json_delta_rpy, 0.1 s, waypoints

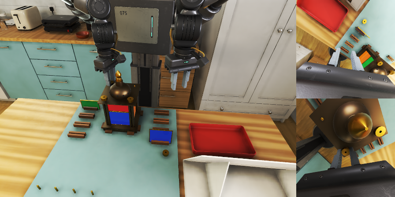R 412 -52 193, 0 0 -100, 96 -26 0, 24. L 458 238 243, 0 0 -100, 50 -87 0, 34. Base. Camera 1005 224 610, -77 -14 -63, -19 98 1

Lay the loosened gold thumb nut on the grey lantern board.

{"right": {"position": {"x": 0.2, "y": 0.1, "z": 0.5}, "rotation": {"roll": 0.0, "pitch": 0.0, "yaw": 28.4}, "grip": 0.14}, "left": {"position": {"x": 0.5, "y": 0.0, "z": -0.6}, "rotation": {"roll": 0.0, "pitch": 0.1, "yaw": 0.3}}, "base": {"forward": 0.0, "left": 0.0, "turn_left": 0.1}}
